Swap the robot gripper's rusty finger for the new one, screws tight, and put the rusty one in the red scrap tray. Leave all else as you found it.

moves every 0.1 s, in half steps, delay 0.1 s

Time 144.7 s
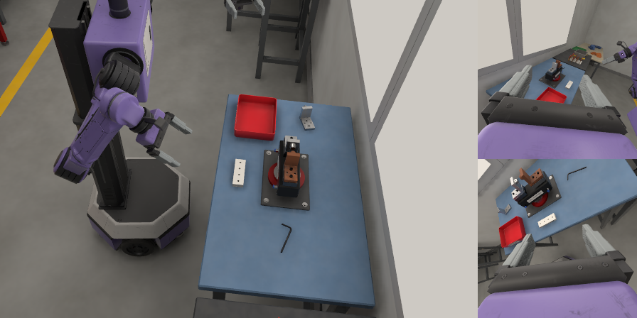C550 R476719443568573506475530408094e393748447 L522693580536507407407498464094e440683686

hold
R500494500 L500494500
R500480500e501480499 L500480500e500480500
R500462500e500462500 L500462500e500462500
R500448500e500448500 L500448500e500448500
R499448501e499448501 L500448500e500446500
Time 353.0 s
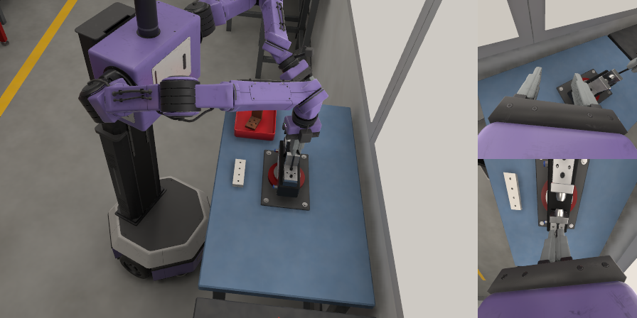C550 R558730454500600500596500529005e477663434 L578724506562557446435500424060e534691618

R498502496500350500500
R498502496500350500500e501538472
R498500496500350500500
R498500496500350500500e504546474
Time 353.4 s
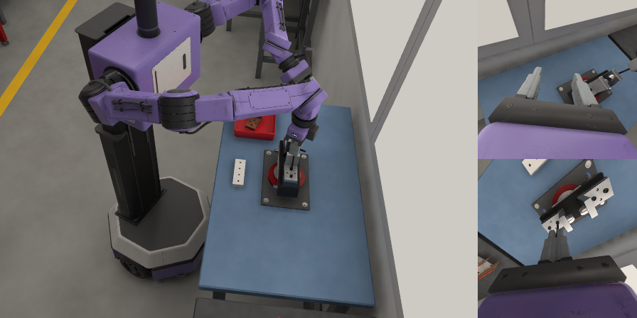C550 R557730454500600500539500592005e478668429 L578724506562557446435500424060e534691618

R500500494500348500500
R501500496500348500500
R503500497500348500500e505540488
R501500499500350500500
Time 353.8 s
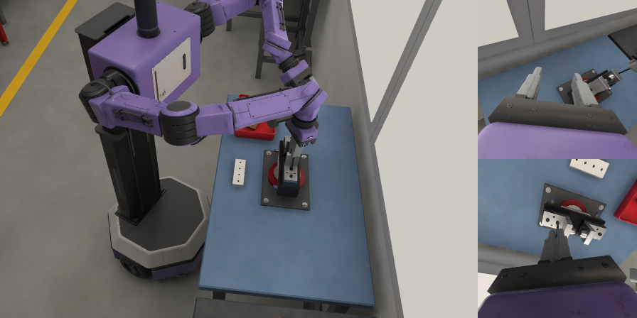C550 R557730453500600500453500588005e478675425 L578724506562557446435500424060e534691618

R501502499500350500500e508548491
R503500497500350500500
R504502498500348500500e507546498
R506500500499348499500
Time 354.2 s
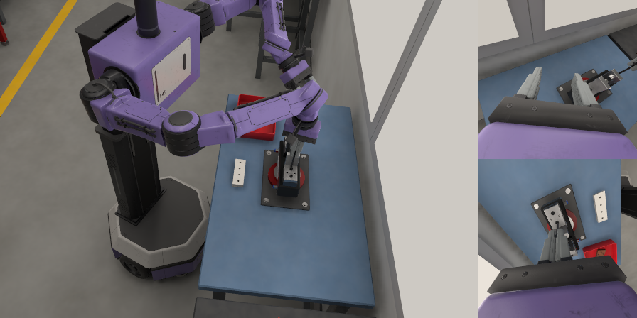C550 R558730453500600500402500519005e480683424 L578724506562557446435500424060e534691618

R503502503499348499500e507540501
R503500503500348500500
R503500503500348500500e506544505
R503500503500350500500
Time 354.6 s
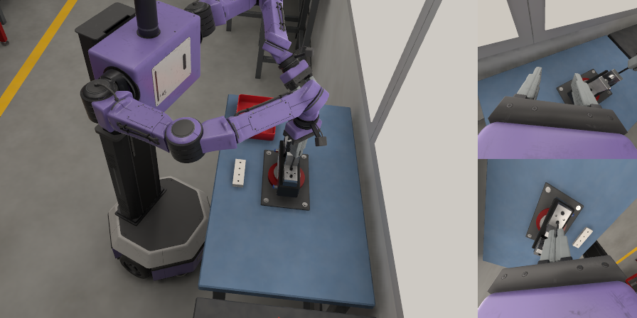C550 R559730453500600500424500435005e481689424 L578724506562557446435500424060e534691618

R500502503500350500500e509546508
R500502503500350500500
R499500504500348500500e509540514
R499502504500356500500e503528508
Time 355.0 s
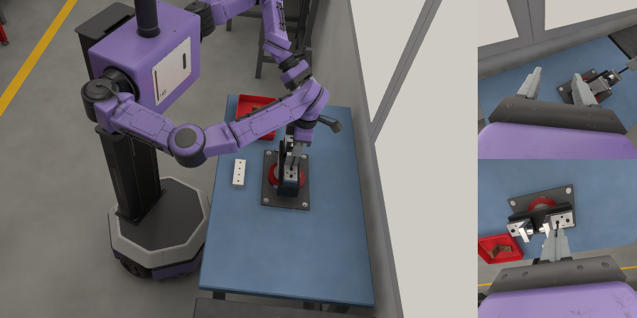C550 R559730454500600500502500400005e482696426 L578724506562557446435500424060e535690618

R500506503500398500500
R499510501500454500500
R500510500500528500500
R500508497500586500500
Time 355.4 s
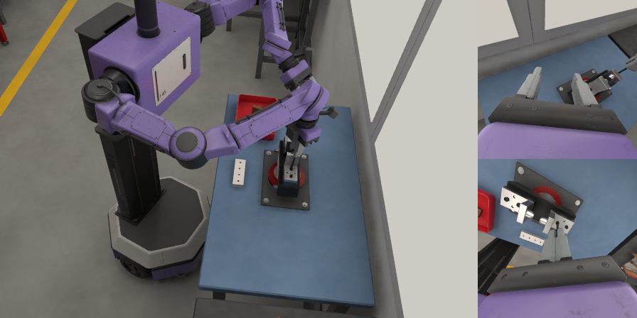C550 R559731454500600500552500415005e483700427 L578724506562557446435500424060e535691618

R498506496501624501500e492468488
R498502496501638501500
R498502496500642500500e492466490
R498502496499642501500
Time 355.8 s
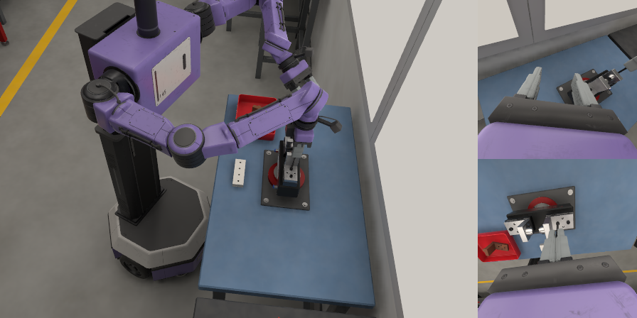C550 R559731454501600500487500401005e482695425 L578724506562557446435500424060e535691618

R497502497501642501500e493466493
R497502497501640501500
R497502497501640501500e493468496
R496502499500640500500
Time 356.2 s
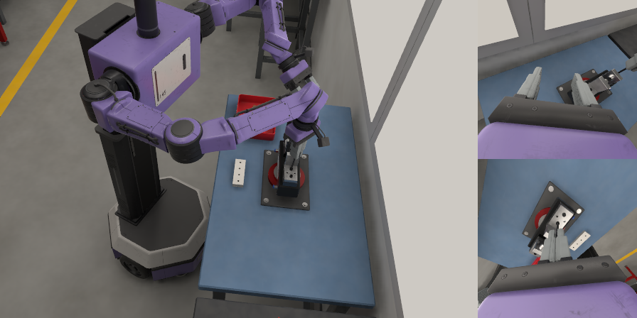C550 R559731453501600500418500443005e481689424 L578724506562557446435500424060e535691618

R496502499500642500500e491464498
R496502499499642501500
R497502500501640501500e497468506
R497502500501640501500
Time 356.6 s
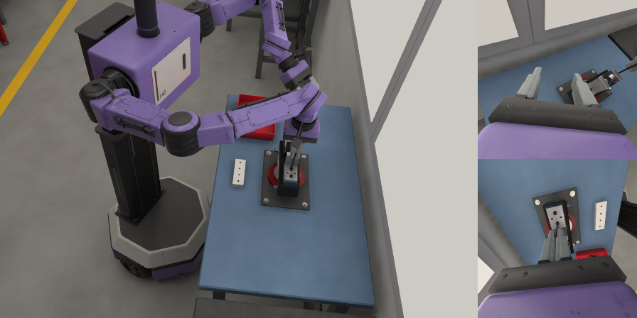C550 R558731453501600500402501522005e479683423 L578724506562557446435500424060e535691618

R496502502500640500500e495468506
R497502503499640501500
R497502503500640503500
R499502501500642503500e495464517
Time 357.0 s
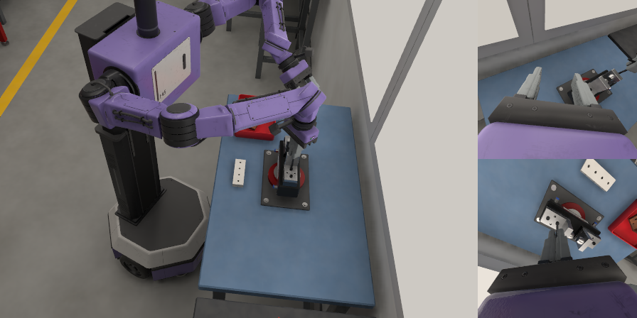C550 R557731453501600500450500586005e478677424 L578724506562557446435500424060e534691618

R499502501500642500500
R499502501500642500500
R500502503500640500500e498466523
R500502503501632501500
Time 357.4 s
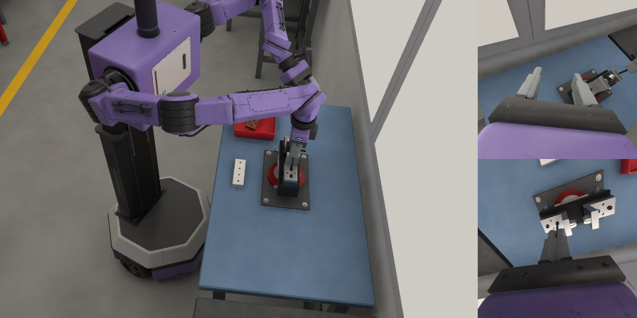C550 R557732454501600500530500595005e478670428 L578724506562557446435500424060e534691618

R500502503500594503500
R500502503500550503500
hold
R500502500500504500500
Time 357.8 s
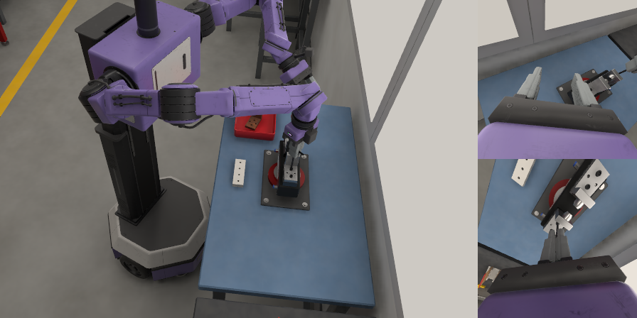C550 R558732454500600500573500568005e478666431 L578724506562557446435500424060e535691618

hold
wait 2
R500502500500498500500
R499502501500496500510
hold
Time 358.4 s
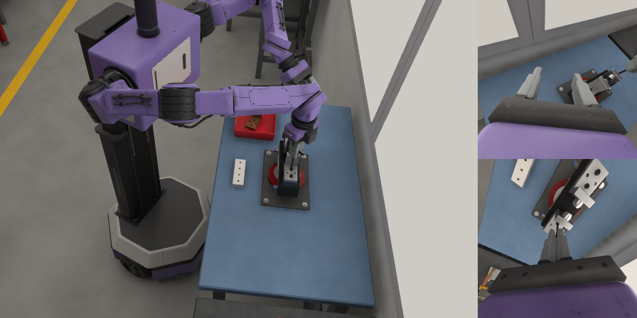C550 R558732454500600500574500567004e478665431 L578724506562557446435500424060e535691618

R500500500
hold
R501498499
R508498491
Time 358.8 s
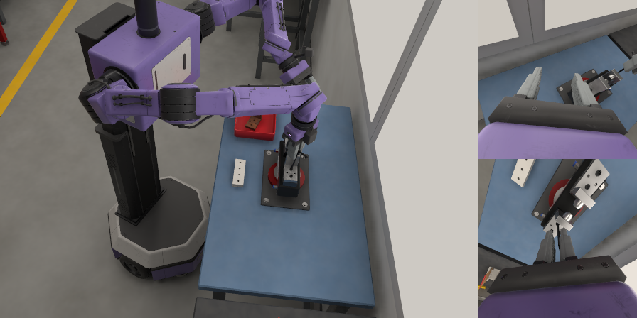C550 R558732454500600500573500568014e478666431 L578724506562557446435500424060e534691618

R513500485
R513500485
hold
hold
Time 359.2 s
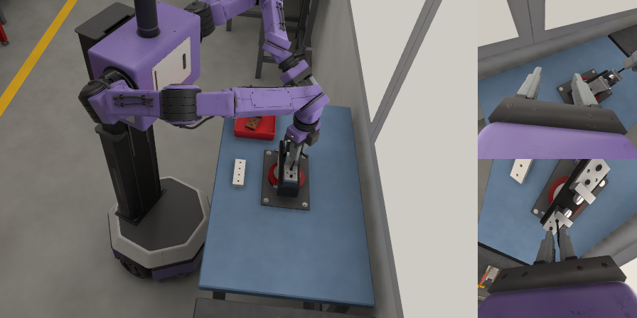C550 R559732453500600500573500568014e478667432 L578724506562557446435500424060e534691618

hold
R499500499500500500486
hold
hold
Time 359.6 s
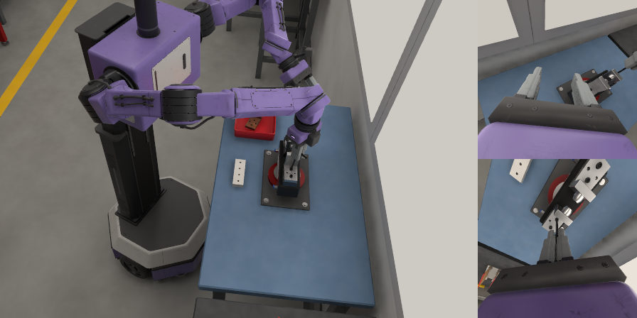C550 R560732452500600500573500568005e479667432 L578724506562557446435500424060e535691618

hold
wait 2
R499502499500520500500
R499502499500540500500e499496501
R497502497500556500500
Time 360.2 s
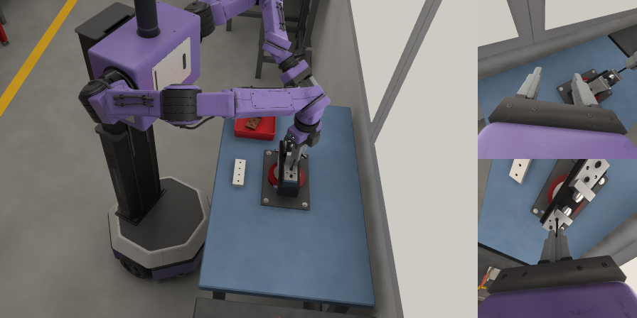C550 R559732452500600500576500565005e479667432 L578724506562557446435500424060e534691618

R497504497500560500500
R497504497500562500500
R497504497500562500500
R496504499500562500500e496486507
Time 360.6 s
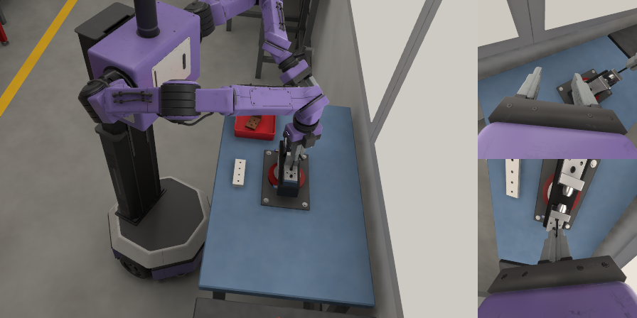C550 R559732451500600500594500535005e478665433 L578724506562557446435500424060e535691618

R496504499500562500500
R496504499500564500500
R496504499501562501500
R499502499501544501500
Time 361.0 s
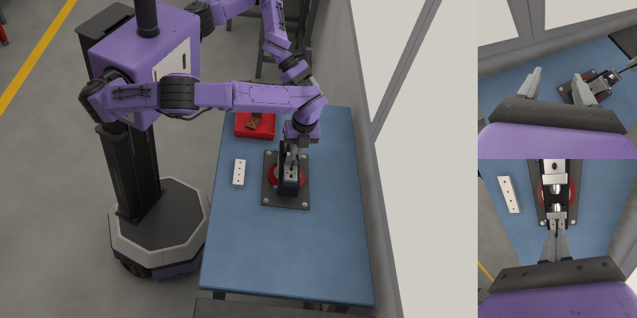C550 R558732451500600500600500501006e477662434 L578724506562557446435500424060e534691618

hold
R501502499500510500500
hold
hold
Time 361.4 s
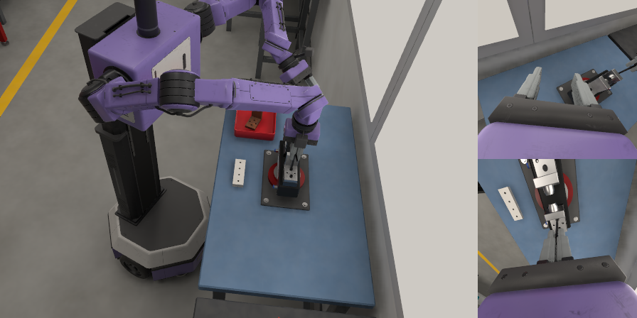C550 R558732451499600500599501487007e477661436 L578724506562557446435500424060e534691618

hold
R501502499501488499500
R503502497501472499500
R504502498501460499500e502514486
R506502497499458499500
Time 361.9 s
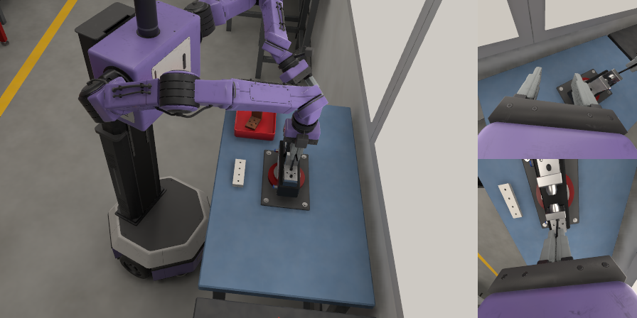C550 R558732452499600500600501497005e477661436 L578724506562557446435500424060e534691618

R506494497500470500500
R503484497500478500500
R504472498500464500500
R504464498499438499500
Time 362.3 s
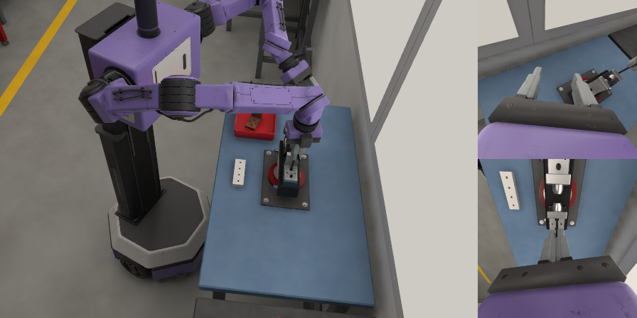C550 R559730451500600500599500515005e477663434 L578724506562557446435500424060e534691618

R504460498500418500500e501512490
R505462494500410500500e501516487
R505474488500408500500e503520484
R503488484500408500500e502522483
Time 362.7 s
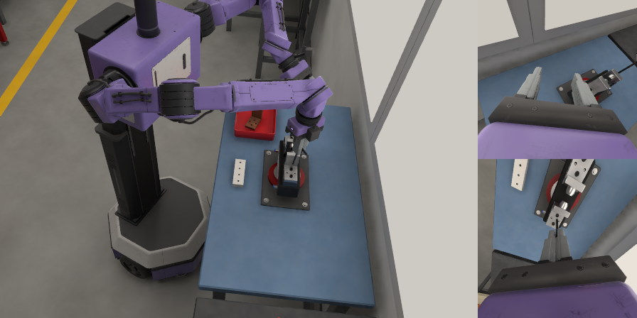C550 R559725451500600500586500552005e477664433 L578724506562557446435500424060e535691618

R502496483500408500500e502522483
R502500483500408500500e502524483
R501500484500408500500e502522483
R501500487500408500500e502522486
